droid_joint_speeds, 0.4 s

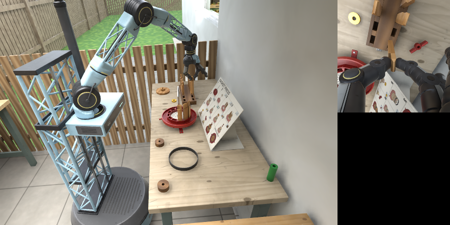R joints -31 39 22 87 -19 53 32, 606 536 214, 8 4 -100, 89 44 9, 3, tips 0 -15 175, 30 102 173, 0 11 178, -30 99 175. Torso joints 507. Base. Camera 641 -891 829, -14 83 -54, 99 12 -6

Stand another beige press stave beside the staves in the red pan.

[0.55, -0.12, 0.51, 0.24, -0.12, 0.02, -1.53, 1.00, 0.000, 0.000, 0.000, 0.000, -0.016, 0.007, 0.000, 0.000, 0.000, 0.000, -0.007, 0.003, 0.002, 0.000, 0.000, 0.000]
